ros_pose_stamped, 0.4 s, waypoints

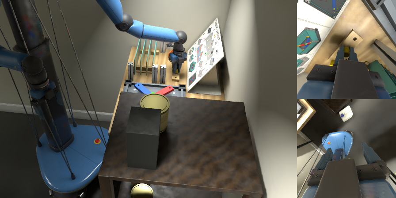R 233 -215 190, 14 0 -99, 0 -100 0, 94. L 463 516 43, 0 0 -100, -54 -84 0, 18. Base. Camera 1025 -688 1043, -39 62 -69, 84 55 2
right_pose: {position: {x: 0.2330, y: -0.2151, z: 0.1896}, orientation: {x: 0.997, y: 0.002, z: 0.072, w: 0.001}}
right_gripper: {position: 0.0940}
left_pose: {position: {x: 0.4625, y: 0.5162, z: 0.0434}, orientation: {x: -0.959, y: 0.282, z: 0.002, w: 0.000}}
left_gripper: {position: 0.0184}
base: {forward: 0.0000, left: 0.0000, turn_left: 0.000}

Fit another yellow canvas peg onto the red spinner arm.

right_pose: {position: {x: 0.2328, y: -0.2153, z: 0.1897}, orientation: {x: 0.997, y: 0.002, z: 0.072, w: 0.000}}
left_pose: {position: {x: 0.4628, y: 0.4914, z: 0.1202}, orientation: {x: -0.959, y: 0.282, z: 0.002, w: 0.000}}
left_gripper: {position: 0.0094}
base: {forward: -0.0001, left: 0.0000, turn_left: 0.000}
